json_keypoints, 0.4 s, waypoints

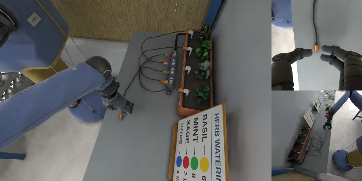R 587 -403 73, 0 0 -100, 99 -13 0, 24, tips 0 -24 158, 15 23 160, -15 22 160. Base. Camera 769 -655 785, -13 46 -88, 99 9 -10
{"arm": {"points": [587.7, -402.6, 193.0, 565.4, -400.1, 73.1, 608.9, -405.8, 73.0], "thumb": [0.0, -24.0, 158.3], "index": [15.2, 22.7, 160.0], "middle": [-15.2, 22.1, 159.9]}, "base": [0.0, 0.0, 0.000]}

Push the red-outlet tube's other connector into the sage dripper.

{"arm": {"points": [584.2, -404.9, 143.6, 562.1, -404.5, 23.6, 606.1, -406.0, 23.6], "thumb": [0.0, -24.0, 158.2], "index": [15.2, 23.0, 159.9], "middle": [-15.2, 22.1, 160.0]}}
